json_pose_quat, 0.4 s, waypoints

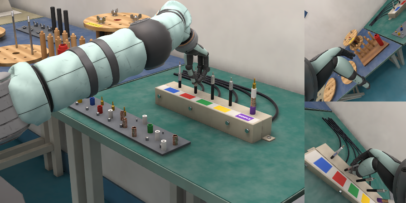R 728 -75 91, 0 0 -100, 100 0 0, 1, tips 12 32 104, 18 50 105, 3 41 103. L 373 466 290, 0 0 -100, -100 0 0, 81, tips 13 10 103, 18 -89 104, 3 -90 105. Base. Camera -185 -946 544, 61 70 -38, 75 -66 -2
{"right": {"position": [0.728, -0.075, 0.091], "rotation": [0.001, 0.707, 0.707, 0.001], "gripper": 0.001, "thumb": [0.012, 0.032, 0.104], "index": [0.018, 0.050, 0.105], "middle": [0.003, 0.041, 0.103]}, "left": {"position": [0.373, 0.466, 0.290], "rotation": [0.001, 0.707, -0.707, 0.000], "gripper": 0.081, "thumb": [0.013, 0.010, 0.103], "index": [0.018, -0.089, 0.104], "middle": [0.003, -0.090, 0.105]}, "base": [0.000, 0.000, 0.000]}

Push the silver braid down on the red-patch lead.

{"right": {"position": [0.728, -0.116, 0.110], "gripper": 0.015, "thumb": [0.012, 0.025, 0.104], "index": [0.018, 0.055, 0.105], "middle": [0.003, 0.053, 0.104]}}
